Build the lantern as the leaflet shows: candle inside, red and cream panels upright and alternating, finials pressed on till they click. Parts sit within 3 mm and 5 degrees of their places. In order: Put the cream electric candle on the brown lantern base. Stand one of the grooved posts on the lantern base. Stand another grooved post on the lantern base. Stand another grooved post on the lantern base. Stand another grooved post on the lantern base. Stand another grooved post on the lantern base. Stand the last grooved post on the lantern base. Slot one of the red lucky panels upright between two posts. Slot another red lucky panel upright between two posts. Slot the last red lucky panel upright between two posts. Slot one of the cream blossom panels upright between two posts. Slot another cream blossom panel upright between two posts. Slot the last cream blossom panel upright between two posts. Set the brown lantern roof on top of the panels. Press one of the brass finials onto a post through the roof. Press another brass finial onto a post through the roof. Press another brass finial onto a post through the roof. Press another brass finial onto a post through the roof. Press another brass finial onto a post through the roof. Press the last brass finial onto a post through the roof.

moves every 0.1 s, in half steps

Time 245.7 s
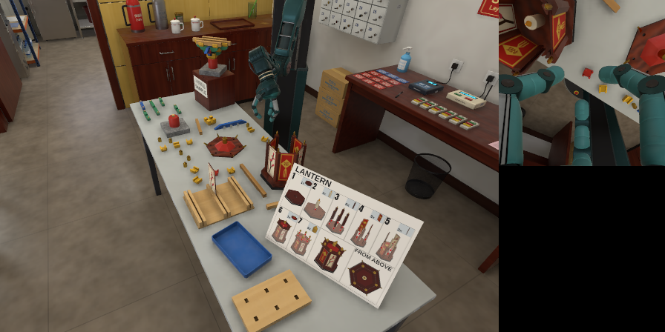C539 R520658534502600500445502584046t500468652i527515652m473516652e541629601

B495501414
B495501416
B495500420
B495500424
B496500429
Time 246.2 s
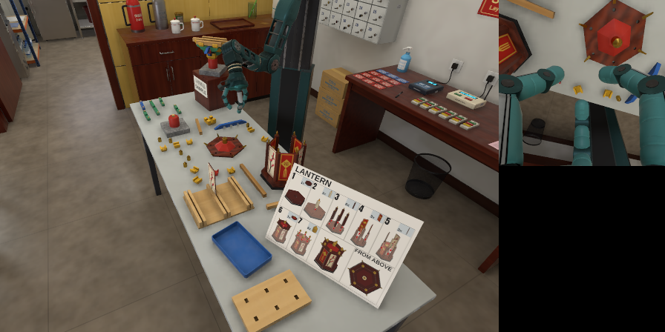C539 R489658553502600499472502596046t500468652i527515652m473516652e527629611

B496500435
B496500442
B497500450
B498500459
R501500499 B498500469
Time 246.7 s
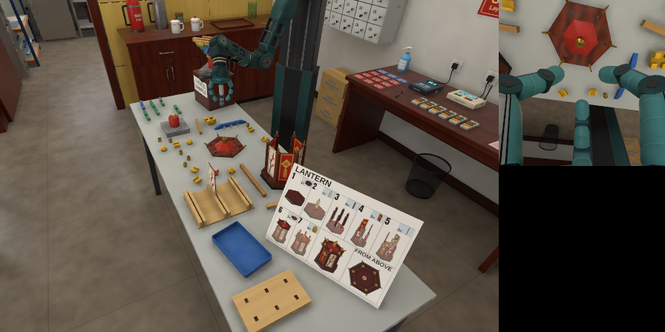C539 R472658569502600499490502599046t500468652i527515652m473516652e520629619

B498500478
R503500497 B499500488
B503500493
B511500487
B522500471
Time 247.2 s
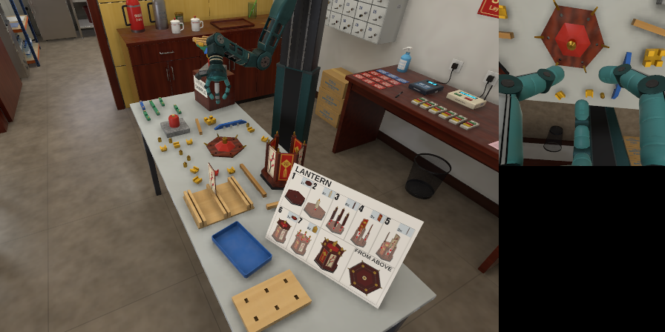C539 R467658572501600498495502600046t500468652i527515652m473516652e517629621

B533499454
R491504495 B542498441
B549497432
B554497427
R498500503 B556496423
